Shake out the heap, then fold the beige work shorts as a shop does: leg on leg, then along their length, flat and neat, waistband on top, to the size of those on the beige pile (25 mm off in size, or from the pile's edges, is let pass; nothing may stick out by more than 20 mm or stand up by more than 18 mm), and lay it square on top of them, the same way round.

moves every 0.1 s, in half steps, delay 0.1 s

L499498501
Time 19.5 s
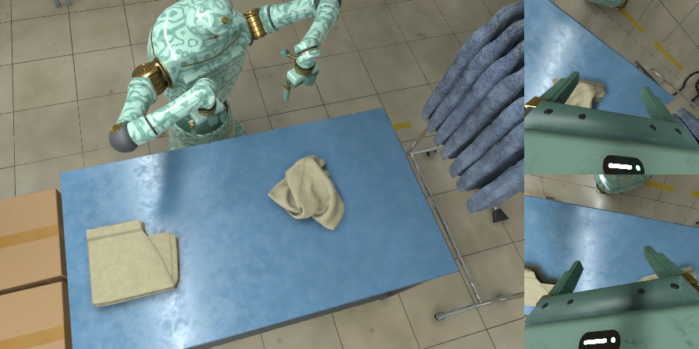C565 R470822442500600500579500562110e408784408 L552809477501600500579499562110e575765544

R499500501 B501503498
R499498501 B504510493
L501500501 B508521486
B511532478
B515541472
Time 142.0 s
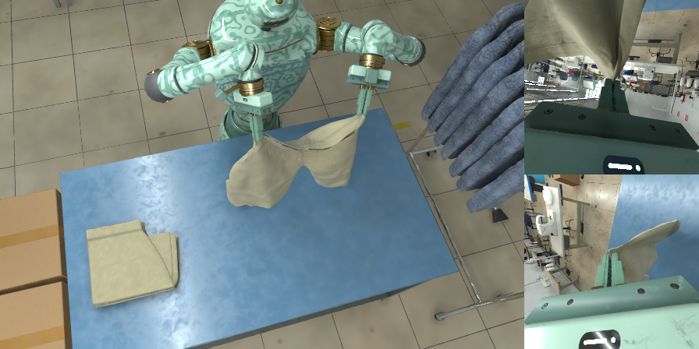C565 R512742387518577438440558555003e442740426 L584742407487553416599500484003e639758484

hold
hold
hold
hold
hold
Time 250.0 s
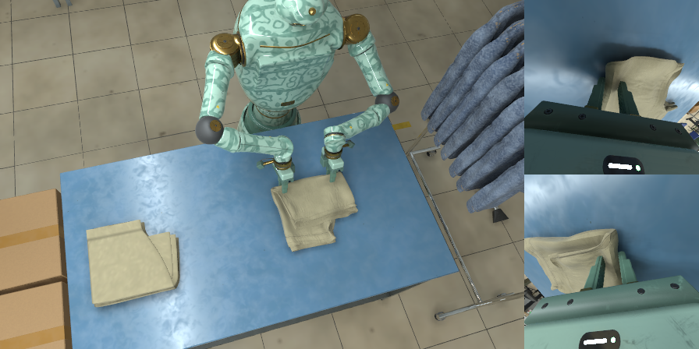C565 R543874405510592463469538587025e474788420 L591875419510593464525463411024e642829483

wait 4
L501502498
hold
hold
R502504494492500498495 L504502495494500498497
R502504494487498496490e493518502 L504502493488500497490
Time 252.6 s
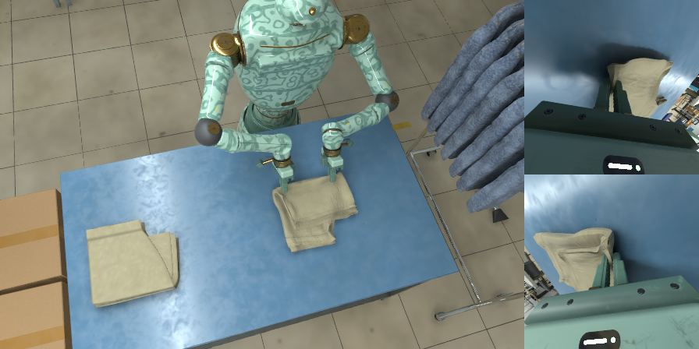C565 R544873404514587452471550582007e472793420 L592874417514587453524451416008e643830485

R496508501504500501500
hold
hold
hold
R498498499 L500496500
R499488498 L501484496
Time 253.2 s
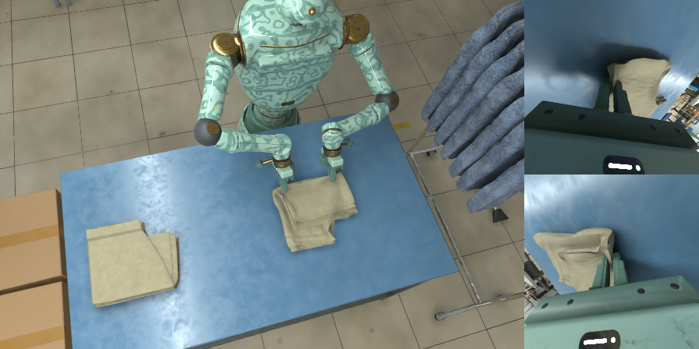C565 R544873404514587452471550582007e472793420 L592874417514587452524451416008e643831485

R499478496 L502474494
R499466496 L502462494
R501460496502500501500 L499456496502500501500
R502458494504500501500 L502456494504500501500
R502454492506500502500 L502454492506500502500
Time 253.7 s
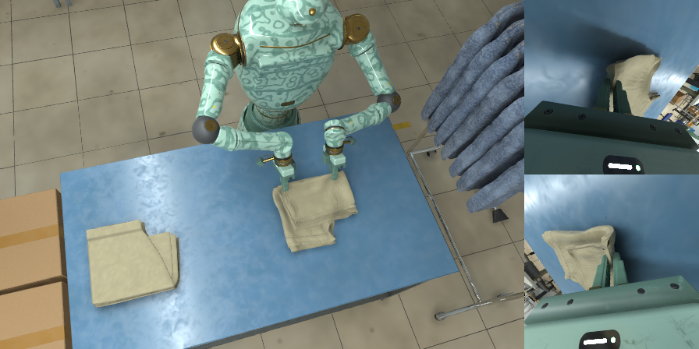C565 R544866402514588454471548583007e471789420 L592866416513588454524452416008e643828483

R502454494507500504500 L501452496508500502500
R501454496507500504500 L501450496508500502500
R501456496508500502500 L501454496508500502500
R501456496508500502500 L501458496508500502500
R499460496506500502500 L501460498508500502500
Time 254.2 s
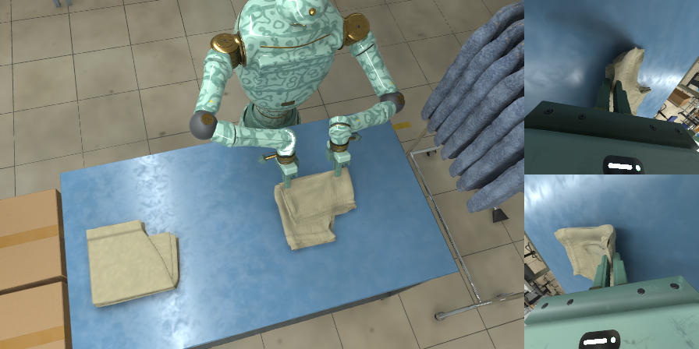C565 R545854401512591460470541586007e469781420 L592854414512591460525459412008e644821477

R501464498506500502500 L501466498506500502500
R500472500 L500472500504500501500
R500484500 L500484500
L499494502
hold
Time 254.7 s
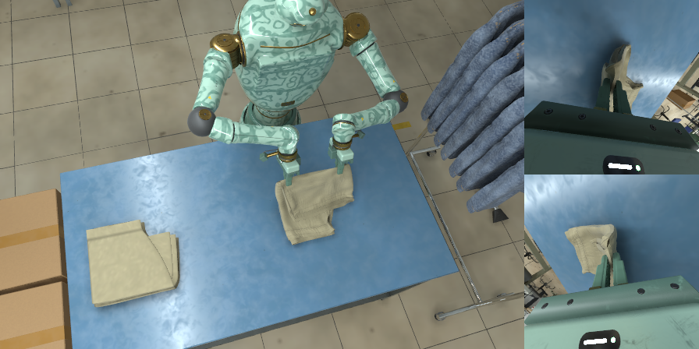C565 R545847400511593464469538587007e468777421 L593847414511593464525462411008e644815474

L499498502
R499498502
hold
R499498502502500501500
R500490500 L500490500501500502500
R501480496504500501500 L501480498503500503500e498490493
R501470496506500502500 L501470496506500502500e497482489
R501468496505500504500 L501466496508500502500
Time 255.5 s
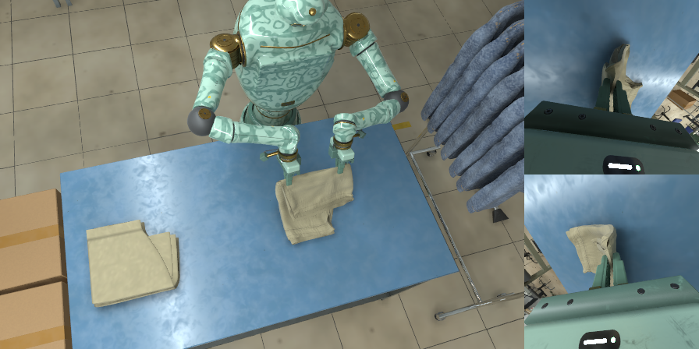C565 R545845400510593465469536588007e468776421 L593845414510593465526463411008e644814473

R501462496505500504500 L501462498508500502500
R501460498508502502500e503472503 L501460498508500502500
R501456498508500502500 L501456498508500502500
R499456498508500502500 L501454498508500502500
R501454498510500503500 L500452500510500503500
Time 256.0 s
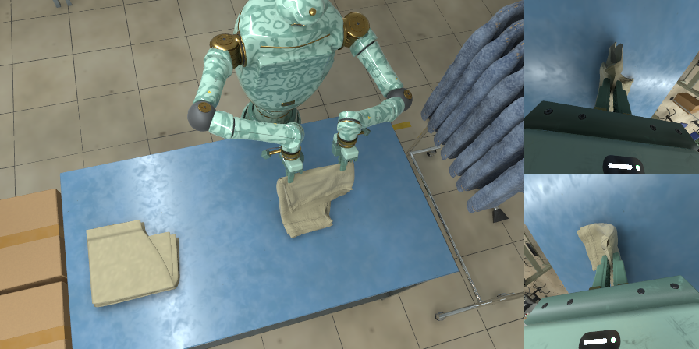C565 R545835399508595471468530590007e469769421 L593836412508595471526470408008e644805469

R500450500510500503500 L499448502510500503500
R498448501510500503500 L499446502508500502500
R498444501508502502500 L497444503507500504500
R495442503507500504500 L495442505509500505500e493454490
R493442504507500504500 L493440504510500503500
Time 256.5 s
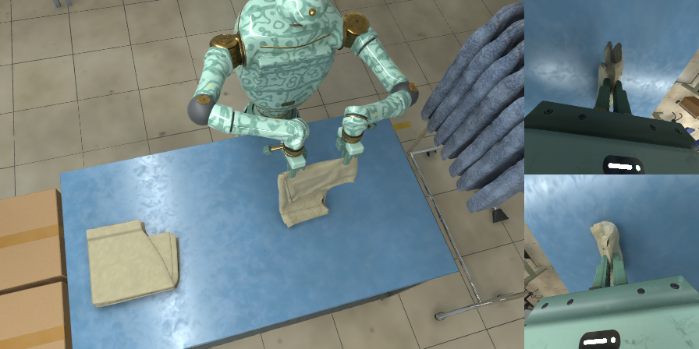C565 R545822399506598479468522592007e470763423 L593822412506598479527478406008e644792466

R490444506508500502500 L490442506508500502500
R488446505510500503500 L488446507508500502500
R484450504508502502500 L484452506508502502500
R480456505 L478456506506502502500
R467460505503502503500 L467458505504502501500
